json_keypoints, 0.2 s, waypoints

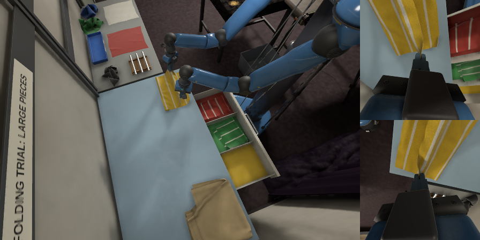R 629 -210 903, 10 5 -99, 78 62 12, 3. L 596 27 909, 12 -3 -99, -92 37 -12, 2. Base. Camera 691 596 1826, -5 -41 -91, -98 20 -4
{"right": {"points": [616.1, -216.0, 1022.5, 619.7, -216.6, 902.0, 637.6, -202.5, 904.7]}, "left": {"points": [581.3, 31.3, 1028.5, 585.3, 31.5, 908.0, 605.8, 23.3, 910.8]}, "base": [0.0, 0.0, 0.000]}

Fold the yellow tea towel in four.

{"right": {"points": [606.0, -215.8, 1003.7, 605.8, -218.0, 883.3, 620.8, -204.8, 884.7]}, "left": {"points": [571.4, 27.9, 1007.7, 570.6, 30.8, 887.2, 591.0, 21.1, 889.0]}, "base": [0.1, -0.1, 0.000]}
